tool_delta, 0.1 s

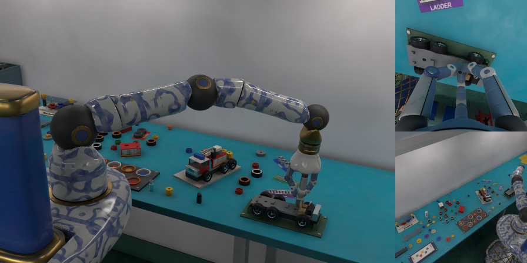R 319 678 1153, -6 100 4, 76 7 -64, 3, tips 0 -9 145, 6 4 144, -10 6 145. Base. Camera 757, 1 39 92, 100 -2 0

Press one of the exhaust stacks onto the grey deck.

R500500510500500500497t500510494i487493492m514491492 B500500500
